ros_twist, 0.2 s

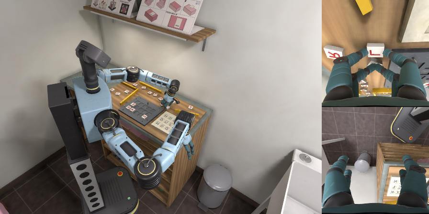R 392 -344 163, 0 0 -100, -50 86 0, 112, tips 19 -66 131, 19 66 131, -19 66 131, -19 -66 131. L 572 150 35, -12 26 -96, -92 -40 0, 27, tips 19 22 130, 19 -22 131, -19 -5 126, -19 5 126. Base. Camera -15 -844 967, 37 68 -64, 90 -44 5

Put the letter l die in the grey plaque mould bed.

right_twist: {linear: {x: 0.000, y: 0.000, z: 0.000}, angular: {x: 0.00, y: 0.00, z: 0.00}}
right_gripper: {position: 0.112}
right_thumb: {thumb_x: 0.000, thumb_y: 0.000, thumb_z: 0.000}
right_index: {index_x: 0.000, index_y: 0.000, index_z: 0.000}
right_middle: {middle_x: 0.000, middle_y: 0.000, middle_z: 0.000}
right_ring: {ring_x: 0.000, ring_y: 0.000, ring_z: 0.000}
left_twist: {linear: {x: -0.010, y: 0.000, z: 0.053}, angular: {x: 0.00, y: 0.00, z: 0.11}}
left_gripper: {position: 0.012}
left_thumb: {thumb_x: 0.000, thumb_y: -0.009, thumb_z: -0.006}
left_index: {index_x: 0.000, index_y: 0.011, index_z: -0.011}
left_middle: {middle_x: 0.000, middle_y: 0.008, middle_z: 0.001}
left_ring: {ring_x: 0.000, ring_y: -0.007, ring_z: -0.004}
cmd_vel: {linear: {x: 0.000, y: 0.000}, angular: {z: 0.00}}
